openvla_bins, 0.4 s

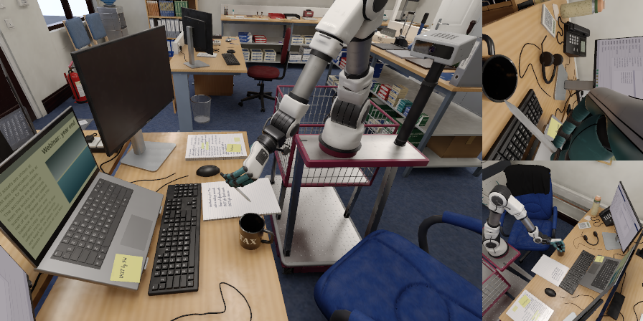R -26 62 749, -78 47 42, -7 60 -80, 4, tips 15 35 125, 20 55 125, 4 53 126, -12 48 122. Camera 705, 4 -80 -60

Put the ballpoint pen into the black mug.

145 154 89 151 68 149 1 128 128 128 128 128 128 128 128 128 128 128 128
